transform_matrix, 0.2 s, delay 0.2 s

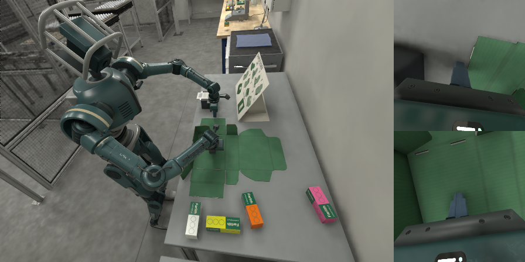R 503 -18 898, 2 43 -90, 100 -1 1, 0. L 493 281 892, -1 2 -100, -2 -100 -2, 0. Base. Camera 571 -685 1701, -16 70 -69, 99 11 -11
right matrix: 0.003 1.000 0.018 0.503 0.903 -0.010 0.430 -0.018 0.430 0.015 -0.903 0.898; gripper: 0.000
left matrix: 1.000 -0.016 -0.011 0.493 -0.016 -1.000 0.022 0.281 -0.011 -0.022 -1.000 0.892; gripper: 0.000
base: 0.000 0.000 0.000

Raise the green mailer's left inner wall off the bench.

right matrix: 0.009 1.000 0.001 0.500 0.908 -0.008 0.420 -0.018 0.420 -0.003 -0.908 0.884
left matrix: 1.000 -0.015 -0.016 0.495 -0.015 -1.000 0.023 0.269 -0.017 -0.023 -1.000 0.888
